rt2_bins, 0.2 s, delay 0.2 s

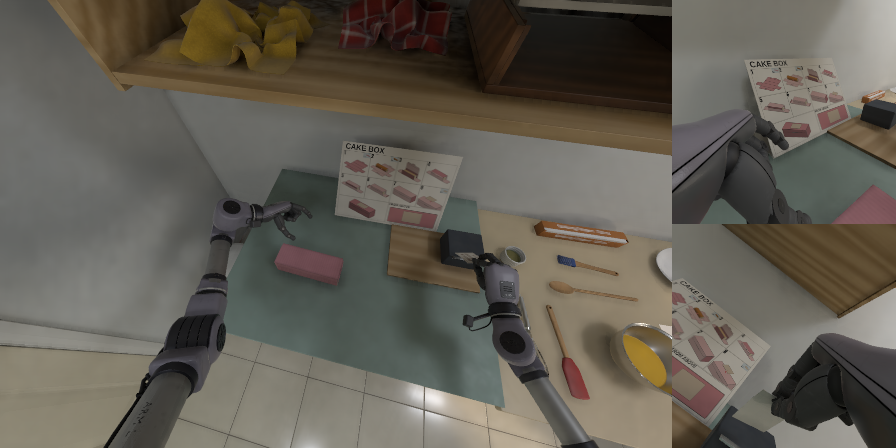R 489 -411 178, 77 -12 -63, 63 -6 78, 0, tips 15 39 124, 21 49 125, 5 51 125, -12 42 56, -28 40 52. L 632 120 150, -20 -59 -79, -85 51 -16, 52, tips 15 -1 124, 25 -92 125, 5 -44 74, -11 -40 66, -27 -37 60. Base. Head 0 57. Camera 230 0 787, 54 0 -84, 0 -100 0

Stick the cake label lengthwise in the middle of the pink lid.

0 133 161 128 128 132 153 255 128 128 128 128 128 128 128 128 128 128 128 128 128 128 128 128 128 128 128 128 128 119 128 128 128 128 128 128 128 128 128 128 128 128 128 128 128 128 128 128 128 128
